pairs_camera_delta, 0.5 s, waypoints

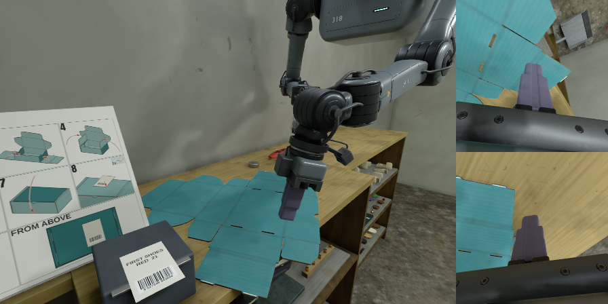R 290 3 872, 0 96 27, 100 -1 4, 0. L 119 121 458, -20 94 26, 5 28 -96, 0. Base. Camera 349, -1 -96 -28

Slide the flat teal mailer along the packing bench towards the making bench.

R: position x=+0 y=+0 z=+0 | L: position x=+0 y=+0 z=+0 | base forward=+31 left=+32 turn_left=-6.7
